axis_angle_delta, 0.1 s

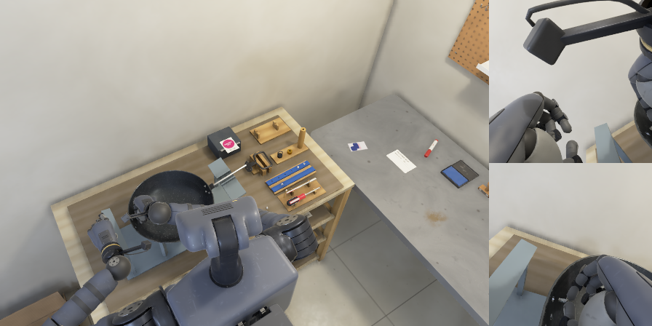R 555 85 183, 16 28 -95, 98 -17 11, 0, tips 18 35 106, 19 53 108, 7 44 67, -10 41 60, -22 40 54. L 525 199 254, 64 -1 -77, -77 1 -64, 4, tips 18 -33 106, 18 -61 107, 7 -43 74, -10 -40 66, -21 -39 60. Base. Camera -292 187 1478, 52 -34 -78, -54 -84 2

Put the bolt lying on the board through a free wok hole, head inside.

right position: 0.1 0.4 -0.3; rotation: -0.10 -0.70 -0.71 1.4; gripper: 0.0; thumb: 0.0 0.3 -0.1; index: 0.0 -0.2 -0.1; middle: 0.0 0.0 -0.1; ring: 0.0 0.0 -0.1; little: 0.0 0.0 0.0
left position: 0.0 0.0 0.0; gripper: 0.4; thumb: 0.0 0.0 0.0; index: 0.0 0.0 0.0; middle: 0.0 0.0 -0.1; ring: 0.0 0.0 -0.1; little: 0.0 0.0 0.0
